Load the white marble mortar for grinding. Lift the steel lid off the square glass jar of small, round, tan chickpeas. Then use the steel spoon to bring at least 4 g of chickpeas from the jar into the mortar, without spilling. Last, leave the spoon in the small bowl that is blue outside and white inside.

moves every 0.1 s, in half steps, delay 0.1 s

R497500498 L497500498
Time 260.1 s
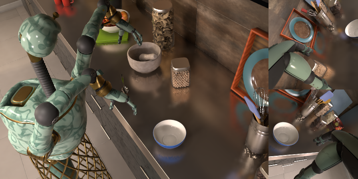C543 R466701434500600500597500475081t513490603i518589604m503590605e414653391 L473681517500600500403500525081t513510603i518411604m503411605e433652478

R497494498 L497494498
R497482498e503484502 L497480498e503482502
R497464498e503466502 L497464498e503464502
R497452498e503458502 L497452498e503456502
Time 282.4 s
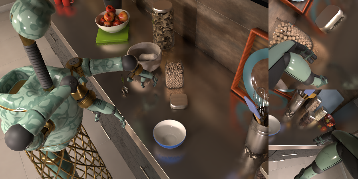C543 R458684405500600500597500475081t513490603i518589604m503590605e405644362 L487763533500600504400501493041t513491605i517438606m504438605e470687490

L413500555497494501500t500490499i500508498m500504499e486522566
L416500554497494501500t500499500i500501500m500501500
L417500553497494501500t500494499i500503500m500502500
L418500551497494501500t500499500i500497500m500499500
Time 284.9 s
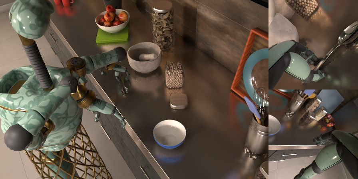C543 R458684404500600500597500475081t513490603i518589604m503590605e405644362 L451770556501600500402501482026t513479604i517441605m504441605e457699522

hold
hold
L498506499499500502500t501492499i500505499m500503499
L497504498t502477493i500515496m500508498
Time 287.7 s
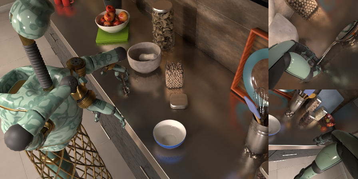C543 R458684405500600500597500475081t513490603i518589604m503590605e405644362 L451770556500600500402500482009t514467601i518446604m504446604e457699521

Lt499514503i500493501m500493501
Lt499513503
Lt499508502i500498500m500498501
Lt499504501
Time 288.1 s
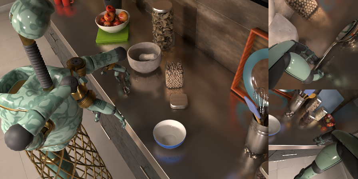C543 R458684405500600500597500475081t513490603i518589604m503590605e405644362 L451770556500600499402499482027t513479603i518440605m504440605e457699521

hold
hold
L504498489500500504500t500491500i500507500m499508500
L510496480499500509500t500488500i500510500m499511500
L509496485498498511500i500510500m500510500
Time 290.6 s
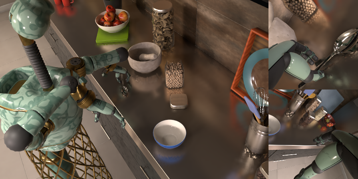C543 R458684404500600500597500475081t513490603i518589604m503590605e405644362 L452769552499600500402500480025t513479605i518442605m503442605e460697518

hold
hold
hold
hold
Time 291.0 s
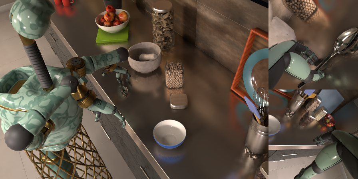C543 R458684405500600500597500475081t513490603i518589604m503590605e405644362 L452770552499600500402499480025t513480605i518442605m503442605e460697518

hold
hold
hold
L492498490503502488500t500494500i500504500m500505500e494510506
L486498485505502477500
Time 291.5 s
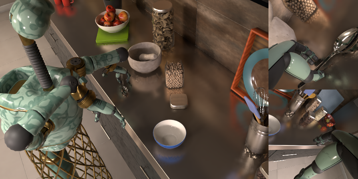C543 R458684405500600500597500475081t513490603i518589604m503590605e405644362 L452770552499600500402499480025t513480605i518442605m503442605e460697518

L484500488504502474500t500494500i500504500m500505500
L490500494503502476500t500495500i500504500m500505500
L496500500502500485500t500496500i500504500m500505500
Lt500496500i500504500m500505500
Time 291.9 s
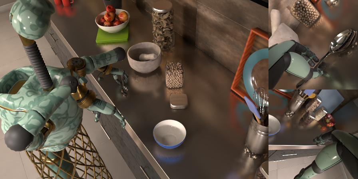C543 R458684405500600500597500475081t513490603i518589604m503590605e405644362 L451769550517598503403517481014t513473605i518447605m503448605e455700523

Lt500497500i500504500
Lt500498499i500501500m500501500
Lt500494498i499503499m500502499
Lt501490496i499505498m500503498
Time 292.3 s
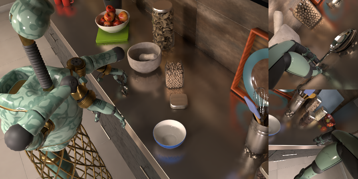C543 R458684405500600500597500475081t513490603i518589604m503590605e405644362 L451769550519598503404520481007t513470605i518451605m503451606e455700524

Lt501489497i499506498m500504498
Li500506498
L498498496t500494498
L501498487502492501500m500502500
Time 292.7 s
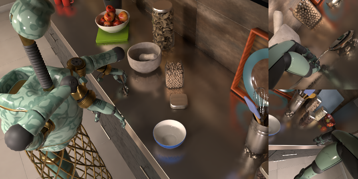C543 R458684405500600500597500475081t513490603i518589604m503590605e405644362 L451770550519598503404519481000t514462602i517454604m503455604e455700524

L506500475502482501500t499506502i500497501m500497502
L511500462500474500500t500502501i499500500m500499501
L516498454500468500500t501496499i500503499m500501500
L516498451499464502500t501492497i500505498
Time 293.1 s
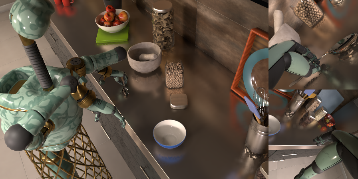C543 R458684405500600500597500475081t513490603i518589604m503590605e405644362 L453770546518598506407519470000t513465603i517453605m503453605e458698521

L516500451499464502500t501494498i500504499
L516500451500464500500t500497499i500503499
L516500451500464500500t500499500i500502500
L516500451499464502500t500501500i500501500m500499500
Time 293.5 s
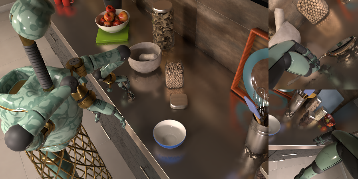C543 R458684404500600500597500475081t513490603i518589604m503590605e405644362 L457769535515598511418518445000t513462603i518454604m503455604e463691514

L516500451497464501500t500502500
L516500451497466501500i499500500
L515498453499466502500t500502500i500499500
L515498453500464500500t501500500i500501500
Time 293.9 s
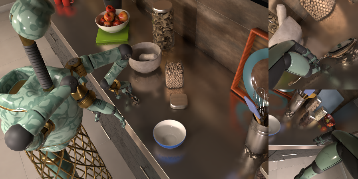C543 R458684405500600500597500475081t513490603i518589604m503590605e405644362 L461770525511599513436517425000t513464603i518454605m503454605e466686508

L515500453500462500500t501497499i500502499m500501499
L515500453500464500500t501493498i500505498m500502499
L516500451498464499500
L516498451497464501500t501493498m500502500
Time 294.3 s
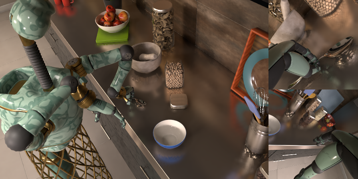C543 R458684405500600500597500475081t513490603i518589604m503590605e405644362 L465769514506599515458517411000t513464603i518455604m503455604e468683502

L515498453497464501500
L515500453498464499500t501496499i499502499
L515500453500464500500t500498500i499501500m501500500
L515500453499464502500t501500500i500501500m500499500
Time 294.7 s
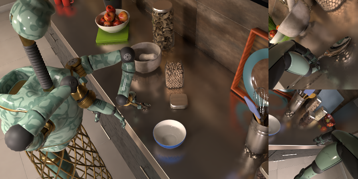C543 R458684405500600500597500475081t513490603i518589604m503590605e405644362 L468769503502599515484515402000t513462603i518454604m503456604e469682496

L515500453497464501500t500502500i500501500m500498500
L514498454498464499500t500501500i500501500m500499500
L515498453498464499500t500502501m500499501
L516500451498464499500t500502501i500499500m500499501
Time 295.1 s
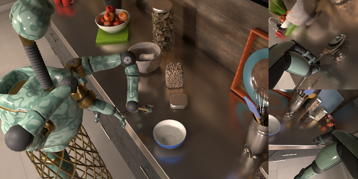C543 R458684404500600500597500475081t513490603i518589604m503590605e405644362 L473769492497599514515514402000t513464603i518454605m503455604e470685489

L518500448498464499500
L518500443498468499500t500501500
L519500441498472499500t500501500
L517500440498476499500
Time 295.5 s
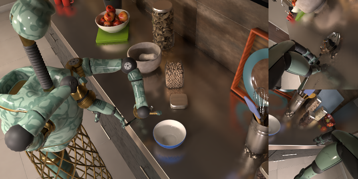C543 R458684404500600500597500475081t513490603i518589604m503590605e405644362 L476769481494599512537514408000t513466604i518453605m503454605e470688484

L512498442497478498500t500499500
L495498450497484498500
L478500463498490499500t500501500
L474500477499496497500t500501500
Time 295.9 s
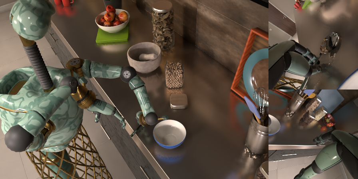C543 R458684404500600500597500475081t513490603i518589604m503590605e405644362 L479769468493599510552512415000t513466604i518453605m503454605e469693476

L477498488
L484498495498500499500
hold
hold
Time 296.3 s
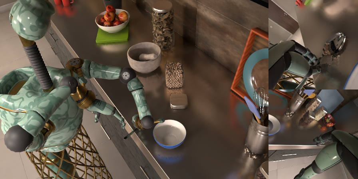C543 R458684404500600500597500475081t513490603i518589604m503590605e405644362 L474769464494599509554511416002t513467604i518453605m503454605e469693475

hold
L499500502
hold
L500500504
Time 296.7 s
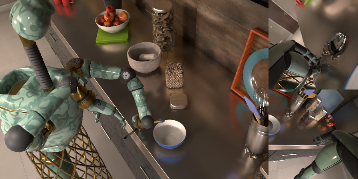C543 R458684404500600500597500475081t513490603i518589604m503590605e405644362 L475769464494599509554511416002t513467604i518453605m503454605e469693475

L502500508
L504502509
L505502510
L505502510
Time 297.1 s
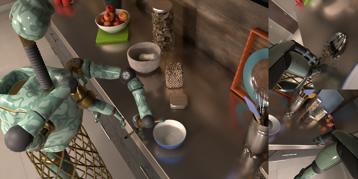C543 R458684404500600500597500475081t513490603i518589604m503590605e405644362 L476770465494599509554511416002t513467604i518453605m503454605e469693475

L505500508
hold
hold
hold
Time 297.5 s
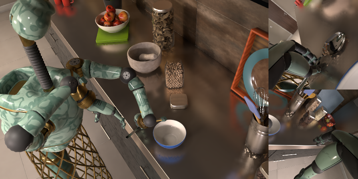C543 R458684404500600500597500475081t513490603i518589604m503590605e405644362 L477770467494599509554511416002t513467604i518453605m503454605e469693476

hold
L496500502
L497500505
hold
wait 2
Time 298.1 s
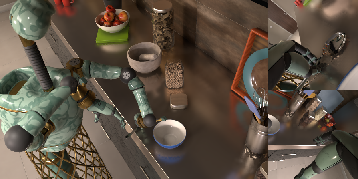C543 R458684404500600500597500475081t513490603i518589604m503590605e405644362 L477770467494599509554511416002t513467604i518453605m503454605e469693476

L496500502t500501500i500499500m500498500
Lt500506500i500494500m500494500
Lt500512500i500490500m500489500
Lt500513500i500489500m500489500
Lt500512500
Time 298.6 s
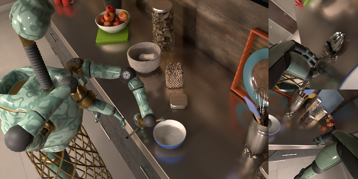C543 R458684404500600500597500475081t513490603i518589604m503590605e405644362 L477770467494599509554511416015t513473604i518446605m503446605e469693476

Lt500510500
Lt500508501
hold
hold
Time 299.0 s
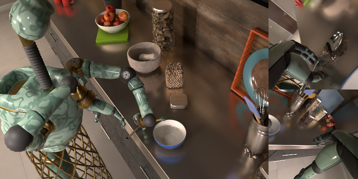C543 R458684404500600500597500475081t513490603i518589604m503590605e405644362 L477770467494599509554511416028t513481604i518440605m503441605e469693476

hold
L488496493t500500501i500501501m500501500
L477490484497498498500t500494499i500502500m500502499
L461490476487490487500t501483496i500509498m500505498
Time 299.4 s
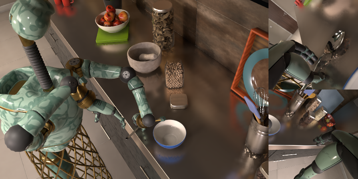C543 R458684404500600500597500475081t513490603i518589604m503590605e405644362 L475769465494600508554510416028t513482605i518441605m503441605e469692476

L447494472477484479500t500498500i500501500m500500501
L445498476471482475500i500498501m500498501
L450502482465482472500
L463504492465488469500m500499500
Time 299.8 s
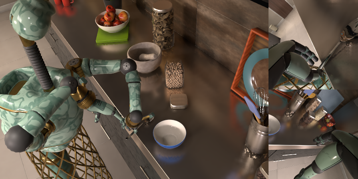C543 R458684404500600500597500475081t513490603i518589604m503590605e405644362 L466768459511599491562486423023t513478604i518443605m503442605e470685481

L476506502468494469500
L484506507468498469500
L487508511467502466500e499492532
L487508511467502466500e499520544
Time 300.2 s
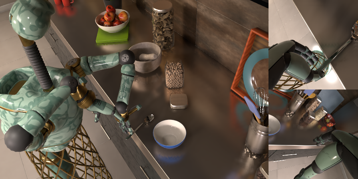C543 R458684404500600500597500475081t513490603i518589604m503590605e405644362 L462769459534588467557453433026t513480605i518442606m503441605e470679487

L488510509467502466500
L489512510467504466500
L490512508467504466500
L492512505467504466500
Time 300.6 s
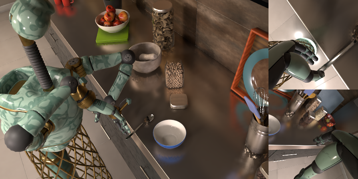C543 R458684404500600500597500475081t513490603i518589604m503590605e405644362 L461771460553566447541425447026t513480605i518442606m503441605e469687499

L495512504466504463500
L495512504466504463500
L496514502466504463500
L497514501468506464500
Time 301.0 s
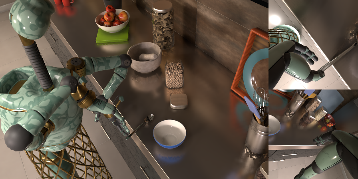C543 R458684405500600500597500475081t513490603i518589604m503590605e405644362 L460773461565535433517407468026t513480605i518442606m503441605e463702511

L496514500469506467500
L496510500473506472500
L496508500480504479500
L498504499488502488500
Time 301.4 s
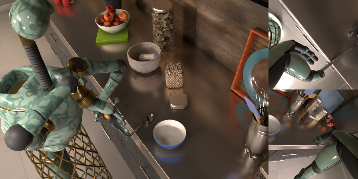C543 R458684405500600500597500475081t513490603i518589604m503590605e405644362 L460775462567505426494401489026t513480605i518442606m503441605e456713516

hold
hold
hold
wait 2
L498500496
